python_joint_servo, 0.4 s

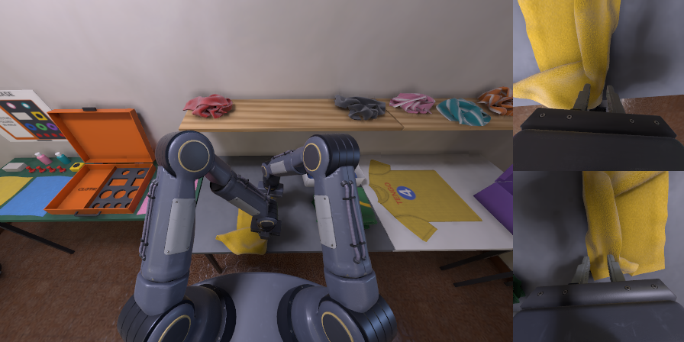R joints -23 58 -12 88 -11 44 -146, 491 -59 59, -8 1 -100, 15 99 0, 32. L joints -28 55 14 115 -61 35 85, 337 -36 58, 8 -1 -100, -15 -99 0, 30. Torso joints 520. Base. Head 0 48. Camera 53 0 773, 67 0 -74, 0 -100 0
right.servo_j([-0.402, 1.012, -0.201, 1.540, -0.190, 0.776, -2.556])
right.gripper.move(0.032)
left.servo_j([-0.486, 0.966, 0.237, 2.009, -1.056, 0.602, 1.475])
left.gripper.move(0.030)
torso.move(0.520)
base.move(0.000, 0.000, 0.000)
head.move(0.002, 0.837)

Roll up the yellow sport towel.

right.servo_j([-0.370, 0.942, -0.188, 1.504, -0.115, 0.911, -2.481])
right.gripper.move(0.035)
left.servo_j([-0.403, 0.821, 0.291, 2.078, -1.070, 0.608, 1.268])
left.gripper.move(0.035)
head.move(0.005, 0.836)
